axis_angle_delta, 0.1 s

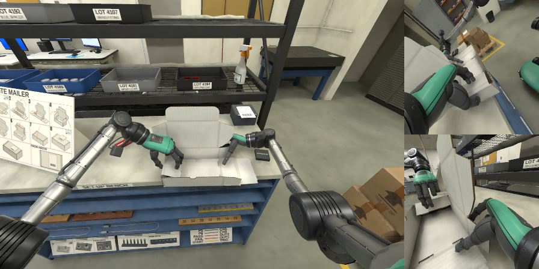R 573 -140 229, -24 75 -61, 79 52 33, 74, tips 22 -13 123, 20 45 120, 6 107 125, -10 40 66, -22 39 60. L 499 52 259, -2 -12 -99, 11 99 -12, 42, tips 15 -18 125, 24 -75 125, 6 -76 126, -10 -40 66, -21 -39 59. Base. Head -8 36. Camera 109 -12 709, 77 -11 -63, -14 -99 1

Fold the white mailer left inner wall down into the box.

right position: -0.2 0.1 -0.7; rotation: 0.51 -0.81 -0.28 1.0; gripper: 7.0; thumb: -1.1 0.2 0.0; index: 0.0 -0.3 -0.2; middle: 0.0 0.1 0.0; ring: 0.0 0.0 0.0; little: 0.0 0.0 0.0
left position: 0.1 0.2 -0.6; rotation: 0.99 -0.15 -0.04 2.6; gripper: 4.2; thumb: 0.0 0.0 0.0; index: 0.0 0.0 0.0; middle: 0.0 0.0 0.0; little: 0.0 0.0 0.0
